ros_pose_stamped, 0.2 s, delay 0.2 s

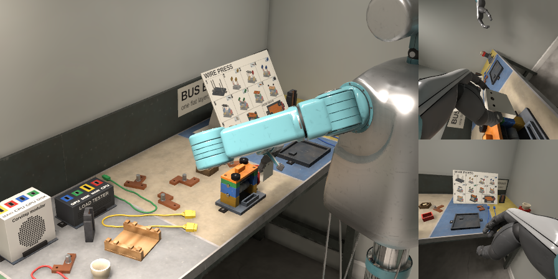R 371 -359 191, 10 57 -82, 98 -17 0, 31, tips 15 24 125, 24 70 126, 7 70 126. L 422 122 137, 43 -7 -90, -35 91 -24, 37, tips 15 -11 124, 16 -82 125, 6 -45 63. Base. Camera -828 1133 1002, 76 -48 -44, -53 -85 1
right_pose: {position: {x: 0.3710, y: -0.3589, z: 0.1914}, orientation: {x: -0.731, y: -0.613, z: -0.230, w: 0.195}}
right_gripper: {position: 0.0309}
right_thumb: {thumb_x: 0.0150, thumb_y: 0.0237, thumb_z: 0.1246}
right_index: {index_x: 0.0240, index_y: 0.0695, index_z: 0.1256}
right_middle: {middle_x: 0.0066, middle_y: 0.0697, middle_z: 0.1255}
left_pose: {position: {x: 0.4219, y: 0.1217, z: 0.1372}, orientation: {x: -0.200, y: 0.954, z: -0.082, w: 0.208}}
left_gripper: {position: 0.0374}
left_thumb: {thumb_x: 0.0148, thumb_y: -0.0110, thumb_z: 0.1241}
left_index: {index_x: 0.0155, index_y: -0.0819, index_z: 0.1253}
left_middle: {middle_x: 0.0063, middle_y: -0.0448, middle_z: 0.0631}
base: {forward: 0.0000, left: 0.0000, turn_left: 0.000}

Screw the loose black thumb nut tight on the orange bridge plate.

right_pose: {position: {x: 0.3711, y: -0.3588, z: 0.1916}, orientation: {x: -0.731, y: -0.613, z: -0.230, w: 0.195}}
right_gripper: {position: 0.0307}
right_thumb: {thumb_x: 0.0151, thumb_y: 0.0237, thumb_z: 0.1246}
right_index: {index_x: 0.0240, index_y: 0.0695, index_z: 0.1257}
right_middle: {middle_x: 0.0066, middle_y: 0.0698, middle_z: 0.1255}
left_pose: {position: {x: 0.4158, y: 0.1413, z: 0.1174}, orientation: {x: -0.188, y: 0.957, z: -0.081, w: 0.204}}
left_gripper: {position: 0.0221}
left_thumb: {thumb_x: 0.0154, thumb_y: -0.0289, thumb_z: 0.1221}
left_index: {index_x: 0.0162, index_y: -0.0636, index_z: 0.1232}
left_middle: {middle_x: 0.0063, middle_y: -0.0449, middle_z: 0.0631}
